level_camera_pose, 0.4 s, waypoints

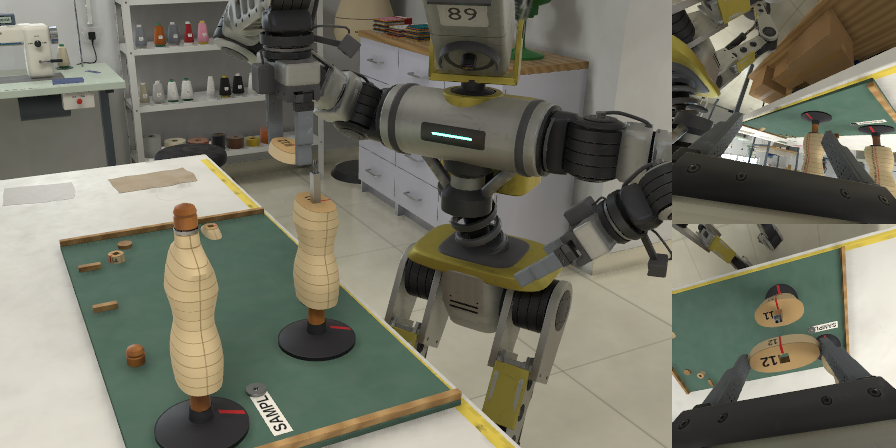R -64 287 994, 0 100 0, 42 0 -91, 92. L 292 455 977, -62 67 41, -56 -1 -83, 105. Base. Camera 613, 0 38 93, 100 0 0
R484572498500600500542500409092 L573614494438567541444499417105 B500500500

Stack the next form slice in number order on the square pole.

R492574502500600500542500409082
